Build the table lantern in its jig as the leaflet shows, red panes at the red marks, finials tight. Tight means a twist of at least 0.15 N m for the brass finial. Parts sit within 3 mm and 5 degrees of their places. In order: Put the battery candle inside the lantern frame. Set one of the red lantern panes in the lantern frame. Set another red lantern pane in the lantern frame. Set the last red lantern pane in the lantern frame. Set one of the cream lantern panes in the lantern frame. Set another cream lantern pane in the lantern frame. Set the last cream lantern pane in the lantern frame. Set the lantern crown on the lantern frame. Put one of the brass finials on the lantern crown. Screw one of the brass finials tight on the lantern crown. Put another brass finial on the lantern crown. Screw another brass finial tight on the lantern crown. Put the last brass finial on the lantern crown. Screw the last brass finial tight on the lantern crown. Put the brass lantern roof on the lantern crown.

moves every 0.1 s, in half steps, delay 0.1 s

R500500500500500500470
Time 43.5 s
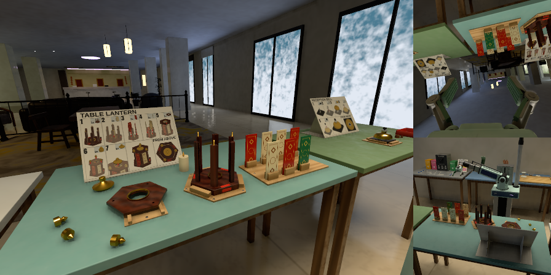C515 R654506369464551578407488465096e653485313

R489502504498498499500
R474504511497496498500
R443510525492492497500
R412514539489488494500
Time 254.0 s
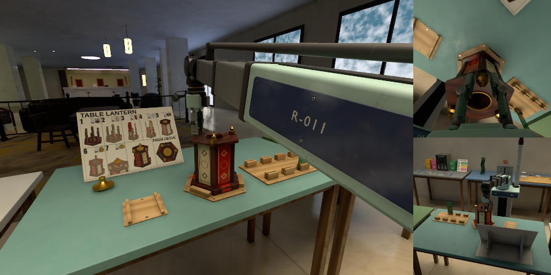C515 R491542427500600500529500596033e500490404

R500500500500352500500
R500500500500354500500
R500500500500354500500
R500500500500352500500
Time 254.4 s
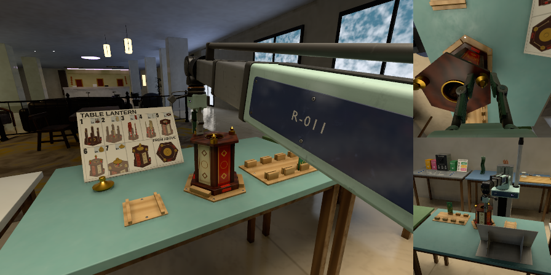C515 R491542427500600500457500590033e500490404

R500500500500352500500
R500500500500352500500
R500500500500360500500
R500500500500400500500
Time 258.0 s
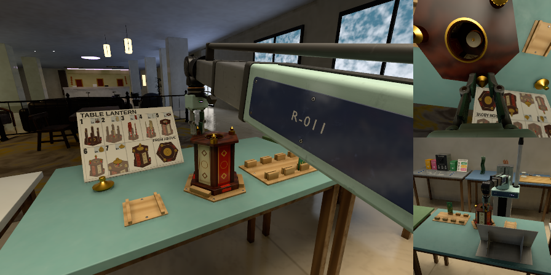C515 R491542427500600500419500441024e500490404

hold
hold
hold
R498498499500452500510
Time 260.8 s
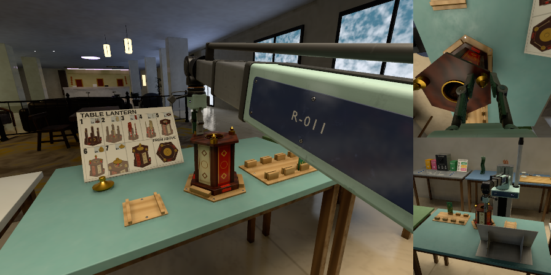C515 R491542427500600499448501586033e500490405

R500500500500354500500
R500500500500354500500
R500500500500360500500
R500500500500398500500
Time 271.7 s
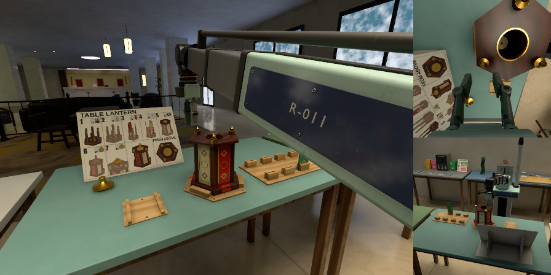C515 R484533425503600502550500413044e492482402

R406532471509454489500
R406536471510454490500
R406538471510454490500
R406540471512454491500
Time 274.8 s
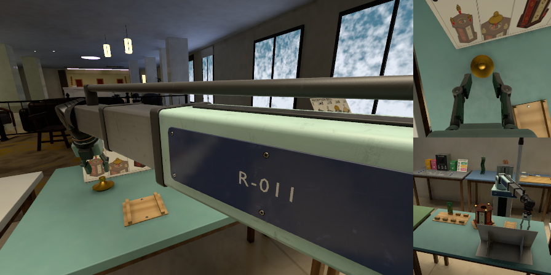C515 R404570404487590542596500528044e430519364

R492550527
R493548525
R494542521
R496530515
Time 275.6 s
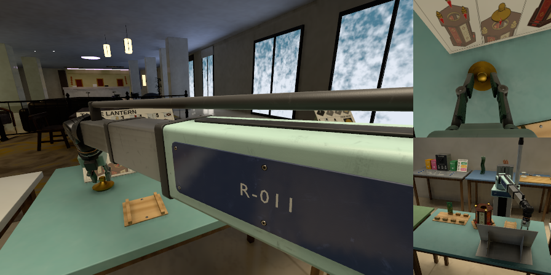C515 R402581410488590542596500528024e428529370

hold
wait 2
R503486500
R510466500
R538438504
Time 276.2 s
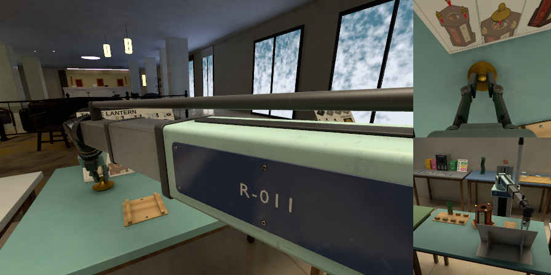C515 R402580410488590542596500528021e428528370

R569418502
R595410505
R609408505
R614412506
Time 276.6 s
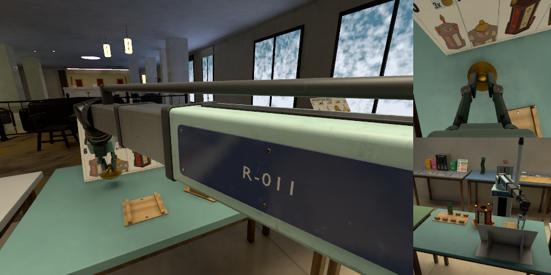C515 R413568410487590542596500528021e437518370

R616412506
R616412506
R616412506
R616412506
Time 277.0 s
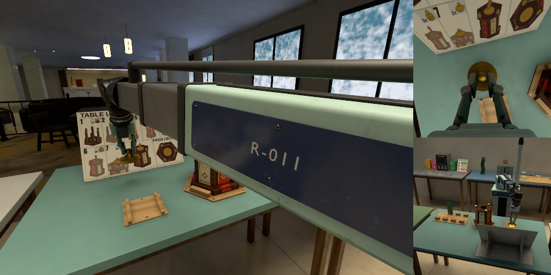C515 R432553411487590542596501528021e454506369

R616412506
R616412506
R619414506
R619418506
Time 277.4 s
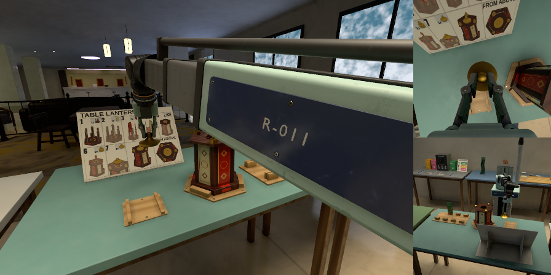C515 R449540412487590542596501528021e471493369

R624424506
R629434506
R635448508
R640468509
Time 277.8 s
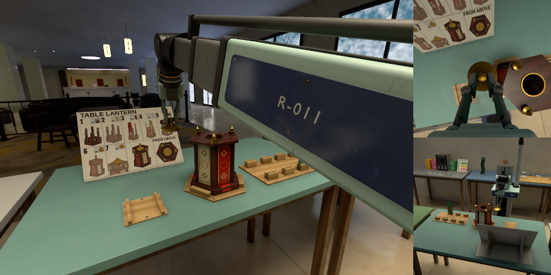C515 R472526413487590542596501528021e489483369

R641488507
R638510507
R628524504
R602534505
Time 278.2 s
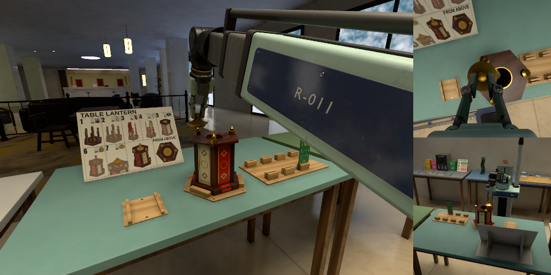C515 R495524415487590542596501528021e509480369

R573538503
R542536502
R519530502
R507520500
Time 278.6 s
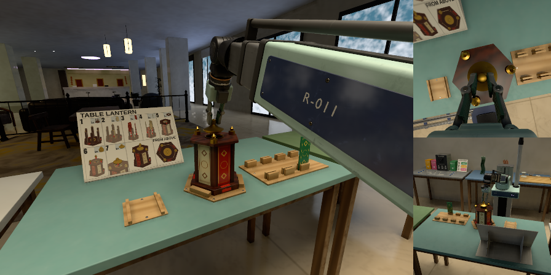C515 R507530415487590542596500528021e521486368

hold
hold
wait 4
R499502502
R499504502
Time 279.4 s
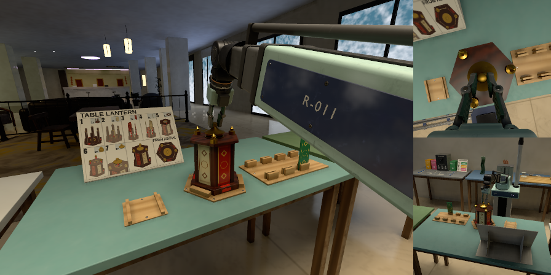C515 R507532415488590542596500528021e521488368

R498506503
R499508502
R499510502
R500512500
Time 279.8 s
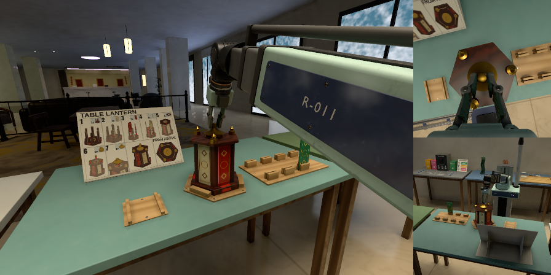C515 R507533416488590542596500528021e521489369

R500512500
R500510500
R500508500
hold
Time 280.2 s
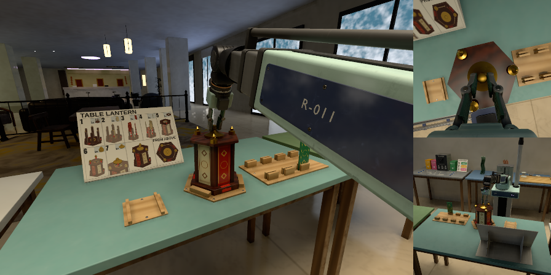C515 R507535416487590542596500528021e521490369

hold
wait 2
R500502500500500500523
hold
R500500500
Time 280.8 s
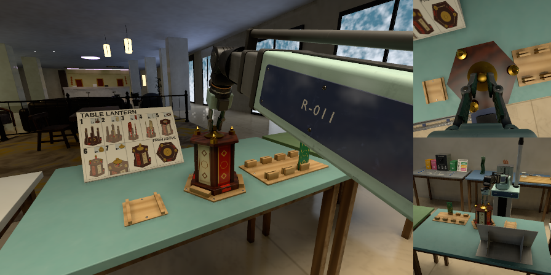C515 R507536416487590542596500528023e521491369

hold
R501496498
R502488494
R504474485500500500540
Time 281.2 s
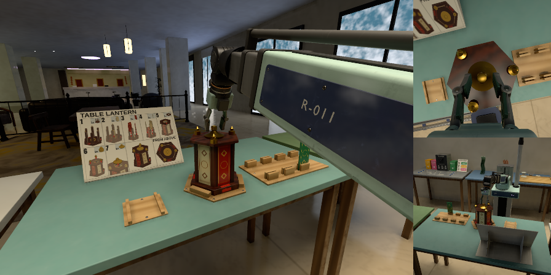C515 R507535416487590542596500528044e521491369

R510452467500500500540
R516432447500500500540
R523424427500500500518
R527426412
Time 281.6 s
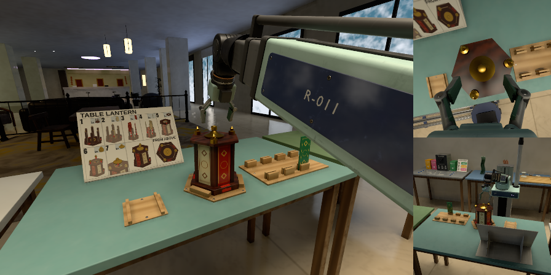C515 R509527410487590542596500528085e523485365

R530430405
R530436402
R528444411
R523454424
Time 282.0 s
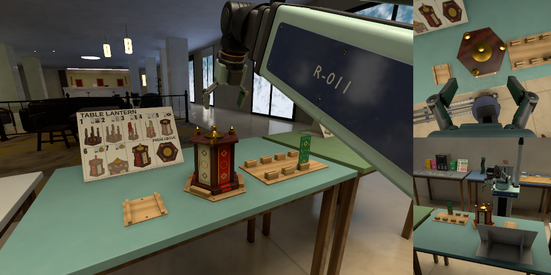C515 R514515394487590542596500528096e527476351

R517466445
R511476463
hold
R503494492
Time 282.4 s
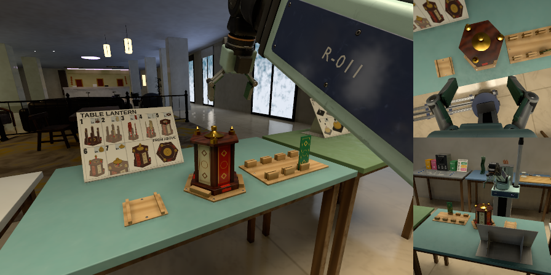C515 R516510386487590542596500528096e530472341

hold
hold
hold
hold
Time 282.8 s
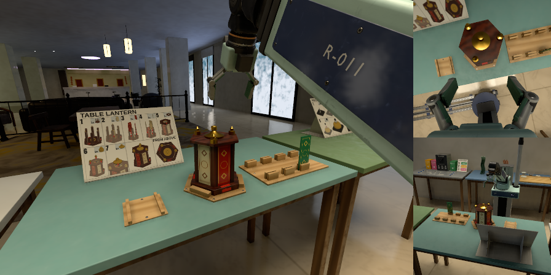C515 R517509385487590542596500528096e530471340

hold
hold
hold
hold
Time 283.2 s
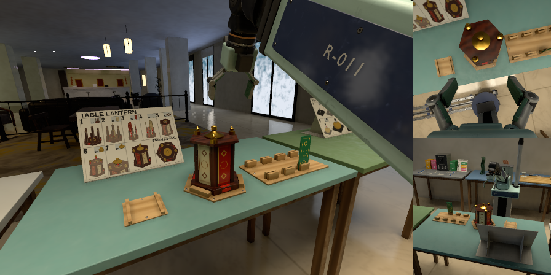C515 R517509385487590542596500528096e530471340

done
